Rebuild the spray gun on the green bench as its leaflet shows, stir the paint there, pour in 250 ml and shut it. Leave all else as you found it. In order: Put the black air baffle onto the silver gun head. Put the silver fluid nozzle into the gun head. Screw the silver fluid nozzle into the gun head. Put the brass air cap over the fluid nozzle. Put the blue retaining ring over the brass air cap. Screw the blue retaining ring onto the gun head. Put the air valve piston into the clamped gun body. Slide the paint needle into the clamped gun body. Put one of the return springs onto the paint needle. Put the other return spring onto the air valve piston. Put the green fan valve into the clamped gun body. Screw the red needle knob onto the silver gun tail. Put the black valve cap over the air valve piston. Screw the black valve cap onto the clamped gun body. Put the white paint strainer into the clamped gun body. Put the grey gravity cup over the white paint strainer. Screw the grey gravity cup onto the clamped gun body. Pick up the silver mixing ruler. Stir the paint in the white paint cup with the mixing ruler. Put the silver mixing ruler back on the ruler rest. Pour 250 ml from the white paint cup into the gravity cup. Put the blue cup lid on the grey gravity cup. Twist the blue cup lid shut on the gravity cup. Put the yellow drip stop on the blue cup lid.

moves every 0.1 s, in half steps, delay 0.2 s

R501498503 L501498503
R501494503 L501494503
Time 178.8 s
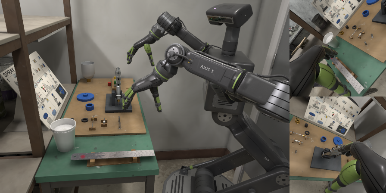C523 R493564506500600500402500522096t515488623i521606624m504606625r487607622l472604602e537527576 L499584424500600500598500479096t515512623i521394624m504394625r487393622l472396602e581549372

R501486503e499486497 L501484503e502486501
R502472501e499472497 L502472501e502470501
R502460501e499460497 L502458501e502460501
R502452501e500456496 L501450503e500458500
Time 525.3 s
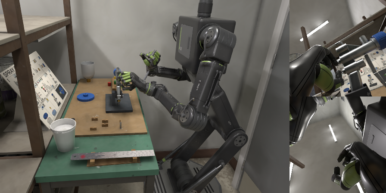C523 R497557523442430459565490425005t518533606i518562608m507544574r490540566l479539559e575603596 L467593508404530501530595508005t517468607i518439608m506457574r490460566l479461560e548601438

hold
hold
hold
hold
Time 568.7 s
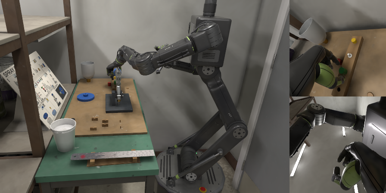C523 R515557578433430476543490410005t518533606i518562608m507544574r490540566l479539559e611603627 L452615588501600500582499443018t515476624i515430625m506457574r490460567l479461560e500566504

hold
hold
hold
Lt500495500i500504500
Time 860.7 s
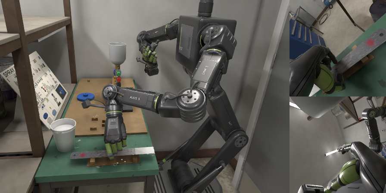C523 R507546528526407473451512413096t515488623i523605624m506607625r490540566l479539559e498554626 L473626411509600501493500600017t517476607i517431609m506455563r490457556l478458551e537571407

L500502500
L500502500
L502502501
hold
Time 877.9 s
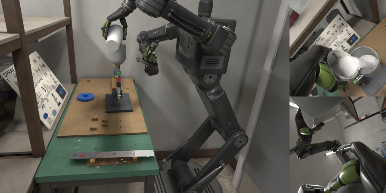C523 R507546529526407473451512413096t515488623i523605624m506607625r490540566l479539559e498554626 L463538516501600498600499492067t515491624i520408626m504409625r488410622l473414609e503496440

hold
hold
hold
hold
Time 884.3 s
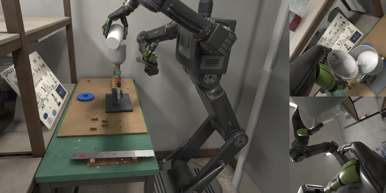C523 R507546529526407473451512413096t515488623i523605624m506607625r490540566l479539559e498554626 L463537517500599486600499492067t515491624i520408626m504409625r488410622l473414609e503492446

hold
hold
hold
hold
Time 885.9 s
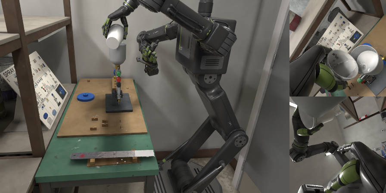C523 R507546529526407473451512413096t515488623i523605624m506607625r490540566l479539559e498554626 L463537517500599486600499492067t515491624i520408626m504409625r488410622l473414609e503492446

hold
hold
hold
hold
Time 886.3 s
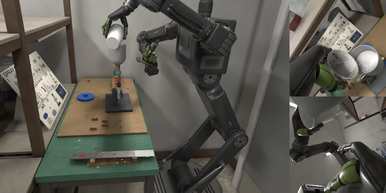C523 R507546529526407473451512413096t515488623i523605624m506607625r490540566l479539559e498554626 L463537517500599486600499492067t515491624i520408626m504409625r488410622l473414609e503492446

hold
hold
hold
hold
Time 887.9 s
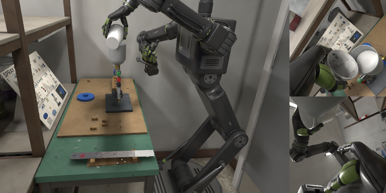C523 R507546529526407473451512413096t515488623i523605624m506607625r490540566l479539559e498554626 L463537517500599486600499492067t515491624i520408626m504409625r488410622l473414609e503492446

hold
hold
hold
hold
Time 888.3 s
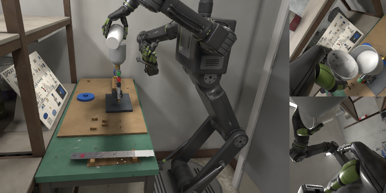C523 R507546529526407473451512413096t515488623i523605624m506607625r490540566l479539559e498554626 L463537517500599486600499492067t515491624i520408626m504409625r488410622l473414609e503492446

hold
hold
hold
hold
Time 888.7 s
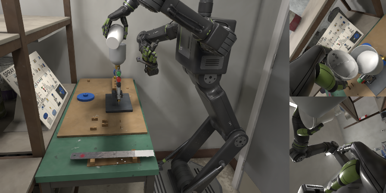C523 R507546529526407473451512413096t515488623i523605624m506607625r490540566l479539559e498554626 L463537517500599486600499492067t515491624i520408626m504409625r488410622l473414609e503492446

hold
hold
hold
hold
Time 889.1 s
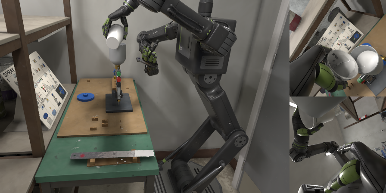C523 R507546529526407473451512413096t515488623i523605624m506607625r490540566l479539559e498554626 L463537517500599486600499492067t515491624i520408626m504409625r488410622l473414609e503492446

hold
hold
L500498496505500498500
L499500493513500497500
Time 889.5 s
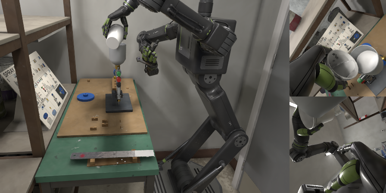C523 R507546529526407473451512413096t515488623i523605624m506607625r490540566l479539559e498554626 L463537517500599486600499492067t515491624i520408626m504409625r488410622l473414609e503492446

L501502489519500498500
L502502487523500498500
L501502485528500498500
L499504484530498497500
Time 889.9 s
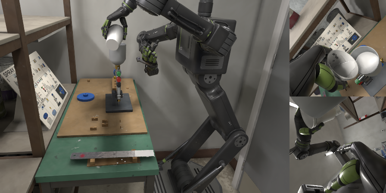C523 R507546529526407473451512413096t515488623i523605624m506607625r490540566l479539559e498554626 L463538516501600496600498492067t515491624i520408626m504409625r488410622l473414609e503495442

L501506485533498496500
L501506485533500496500e513538446
L501506485532500498500e515540447
L502506487532500498500e515542452
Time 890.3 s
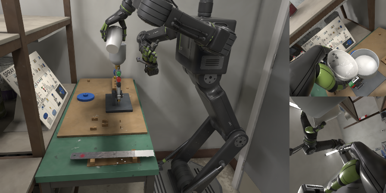C523 R507546529526407473451512413096t515488623i523605624m506607625r490540566l479539559e498554626 L463539514504598519600498492067t515491624i520408626m504409625r488410622l473414609e504502431

L502508487533500496500
L502510487533500496500
L499508488532500498500
L501508489532500498500
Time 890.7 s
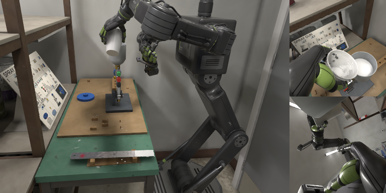C523 R507546529526407473451512413096t515488623i523605624m506607625r490540566l479539559e498554626 L463541512506590542600498492067t515491624i520408626m504409625r488410622l473414609e508511420

L502510487533498496500
L500514482531498495500
L500514482532500498500
L500516482532500498500
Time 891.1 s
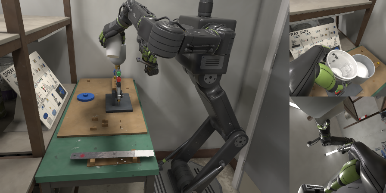C523 R507546529526407473451512413096t515488623i523605624m506607625r490540566l479539559e498554626 L463543511507577563600497492067t515491624i520408626m504409625r488410622l473414609e513522411

L501518480533500496500e535546470
L501518480533500496500e536540473
L500518482533500496500
L501514485530500497500
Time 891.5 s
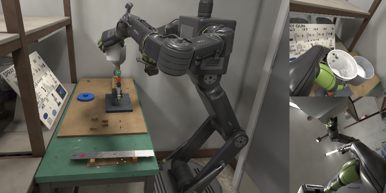C523 R507546529526407473451512413096t515488623i523605624m506607625r490540566l479539559e498554626 L462546508509560580600497491067t515491624i520408626m504409625r488410622l473414609e520533404

L501512489521500497500
L501506494512500499500
hold
L503498499502500501500
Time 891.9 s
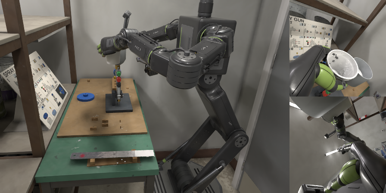C523 R507546528526407473451512413096t515488623i523605624m506607625r490540566l479539559e498554626 L462549505510543590600497490067t515491624i520408626m504409625r488410622l473414609e526541400

hold
hold
hold
hold
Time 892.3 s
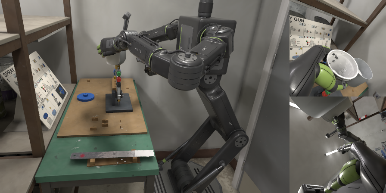C523 R507546529526407473451512413096t515488623i523605624m506607625r490540566l479539559e498554626 L462549505510542590600498491067t515491624i520408626m504409625r488410622l473414609e527542400

hold
L499502484500496500500
L494506463500492500500
L483520449500486500500
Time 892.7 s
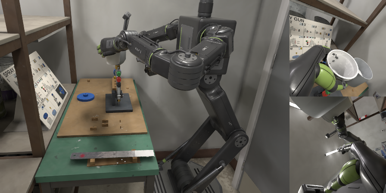C523 R507546529526407473451512413096t515488623i523605624m506607625r490540566l479539559e498554626 L462549505510542590600497491067t515491624i520408626m504409625r488410622l473414609e527542400

L469538445500478500500
L459554438500472500500
L457562430500468500500
L459566426500466500500
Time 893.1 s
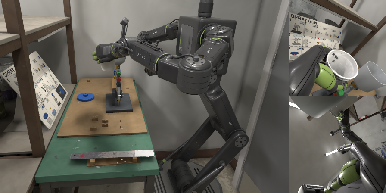C523 R507546529526407473451512413096t515488623i523605624m506607625r490540566l479539559e498554626 L458554496500542591600497501067t515491624i520408626m504409625r488410622l473414609e533543397

L462566423500466500500
L467566423498466499500
L468564420498466499500
L469562418500466500500
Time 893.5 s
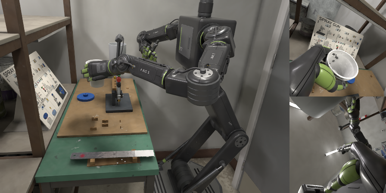C523 R507546529526407473451512413096t515488623i523605624m506607625r490540566l479539559e498554626 L448568480479542588597497524067t515491624i520408626m504409625r488410622l473414609e540551395

L470560416499468502500
L472560417499468502500
L472558417500466500500
L472558417500466500500
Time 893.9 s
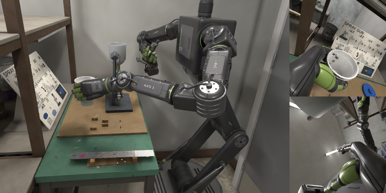C523 R507546528526407473451512413096t515488623i523605624m506607625r490540566l479539559e498554626 L439583460456543579587498549067t515491624i520408626m504409625r488410622l473414609e546560396

L472558417500468500500
L472560421500470500500e502542528
L473558429498470499500
L476552444498474499500
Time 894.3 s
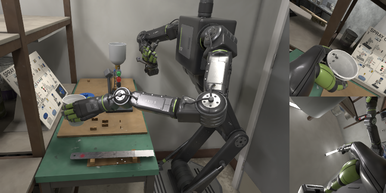C523 R507546528526407473451512414096t515488623i523605624m506607625r490540566l479539559e498554626 L432596441439543567573497568067t515491624i520408626m504409625r488410622l473414609e550571400

L482544460501478498500
L489536477500484500500
L495530488500490500500
L499516497500494500500
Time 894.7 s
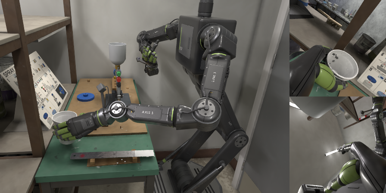C523 R507546528526407473451512413096t515488623i523605624m506607625r490540566l479539559e498554626 L426607429429543555560497580067t515491624i520408626m504409625r488410622l473414609e549579407

hold
hold
hold
L502498501
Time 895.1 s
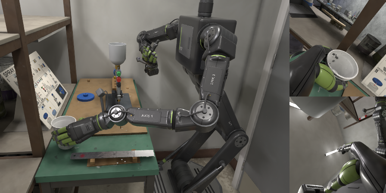C523 R507546528526407473451512413096t515488623i523605624m506607625r490540566l479539559e498554626 L425610428427543553557497582067t515491624i520408626m504409625r488410622l473414609e549583410

hold
L502502501
L500506500
L500508500
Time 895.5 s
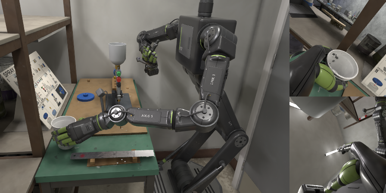C523 R507546528526407473451512413096t515488623i523605624m506607625r490540566l479539559e498554626 L425611428427543553557497582067t515491624i520408626m504409625r488410622l473414609e549583410

L500508500
L502508501499502502500
L502508501
L502506501
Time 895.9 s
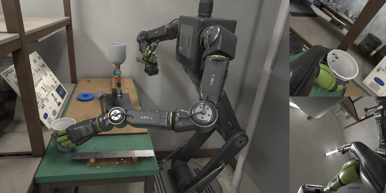C523 R507546528526407473451512413096t515488623i523605624m506607625r490540566l479539559e498554626 L425613428427543553557497582067t515491624i520408626m504409625r488410622l473414609e549584411

L501502503
L502498501
L502496501
hold
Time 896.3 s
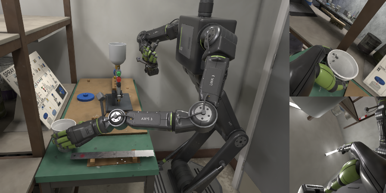C523 R507546529526407473451512413096t515488623i523605624m506607625r490540566l479539559e498554626 L425614428427543553558498581067t515491624i521409626m504409625r488410622l473414609e549585412

hold
hold
hold
Lt500471495i500513500m501512499
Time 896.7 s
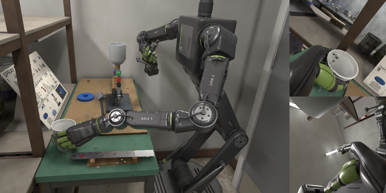C523 R507546528526407473451512413096t515488623i523605624m506607625r490540566l479539559e498554626 L425614428427543553558498581067t515491624i521409626m504409625r488410622l473414609e549585412

Lt500489499i500505500m500505500r500501500
Lt500501500i500499500m500499500r500499500l500499500
Lt500502500i500497500m500497500r500497500l500498500
Lt500503500i500495500m500495500r500495500l501498500
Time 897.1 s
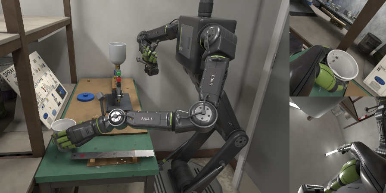C523 R507546528526407473451512413096t515488623i523605624m506607625r490540566l479539559e498554626 L425614428427543553558498581069t515492624i521408625m504409625r488410622l473414609e549585412

Lt500518499i500488499m500485500r500486500l500489496
Lt501523496i500488498r500489500l500487494
Lt500515497i500493498m500492500r500491500
Lt500503499i500499500r500496500l499493496
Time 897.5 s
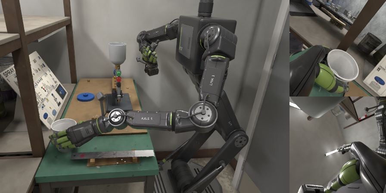C523 R507546528526407473451512413096t515488623i523605624m506607625r490540566l479539559e498554626 L425614428427543553558498581084t515500624i521400625m504401625r488403622l473409608e549585412

Lt500498501l499493497
Lt500498501
hold
hold
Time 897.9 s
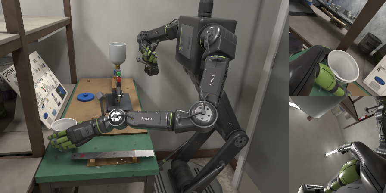C523 R507546528526407473451512413096t515488623i523605624m506607625r490540566l479539559e498554626 L425614428427543553558498581096t515514622i521394624m504393625r487393622l473398604e549585412

hold
hold
hold
hold
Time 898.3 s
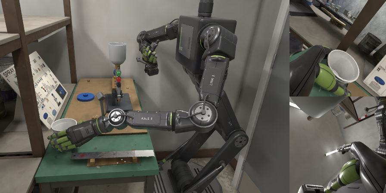C523 R507546528526407473451512413096t515488623i523605624m506607625r490540566l479539559e498554626 L425614428427543553558498581096t515513623i521394624m504393625r487393622l472396602e549585412

L515490492
L533480478
L552470463
L566464457
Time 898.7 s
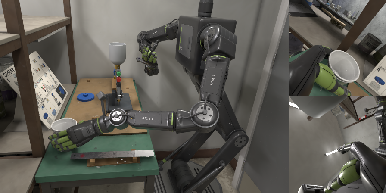C523 R507546529526407473451512413096t515488623i523605624m506607625r490540566l479539559e498554626 L427613427427543553558498581096t515513623i521394624m504393625r487393622l472396602e550584411

L579460475512506504500
L589462506523514507500
L586468547531518509500
L579474579534518508500
